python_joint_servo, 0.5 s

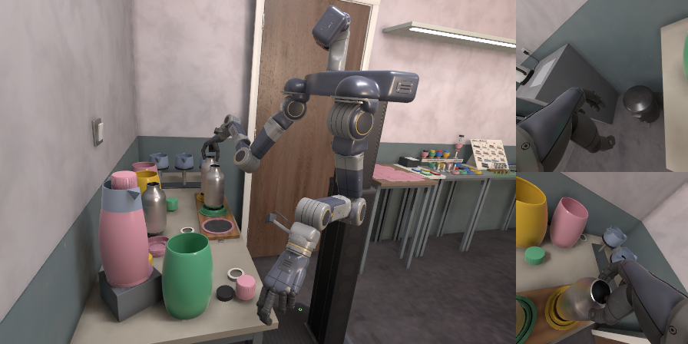R joints 13 39 60 95 -12 -84 -39, 382 -569 252, 0 -1 -100, 76 -65 0, 60, tips 15 9 125, 24 84 126, 6 85 126, -10 40 66, -22 39 58. L joints 12 -11 27 112 4 -65 1, 339 419 150, -1 0 -100, -78 -63 1, 58, tips 15 -10 124, 24 -84 125, 6 -84 125, -10 -40 66, -21 -39 59. Torso joints 688. Base. Camera 554 906 635, -28 -92 -29, -96 27 8
right.servo_j([0.233, 0.688, 1.054, 1.663, -0.215, -1.463, -0.684])
right.gripper.move(0.060)
right.move_thumb(0.015, 0.009, 0.125)
right.move_index(0.024, 0.084, 0.126)
right.move_middle(0.006, 0.085, 0.126)
right.move_ring(-0.010, 0.040, 0.066)
right.move_little(-0.022, 0.039, 0.058)
left.servo_j([0.214, -0.187, 0.466, 1.947, 0.069, -1.138, 0.024])
left.gripper.move(0.058)
left.move_thumb(0.015, -0.010, 0.124)
left.move_index(0.024, -0.084, 0.125)
left.move_middle(0.006, -0.084, 0.125)
left.move_ring(-0.010, -0.040, 0.066)
left.move_little(-0.021, -0.039, 0.059)
torso.move(0.688)
base.move(0.000, 0.000, 0.000)

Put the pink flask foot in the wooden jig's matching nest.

right.servo_j([0.254, 0.763, 1.022, 1.702, -0.273, -1.552, -0.695])
right.move_thumb(0.015, 0.010, 0.125)
right.move_little(-0.022, 0.039, 0.060)
left.gripper.move(0.059)
left.move_index(0.024, -0.083, 0.125)
left.move_ring(-0.010, -0.041, 0.066)
left.move_little(-0.021, -0.039, 0.060)
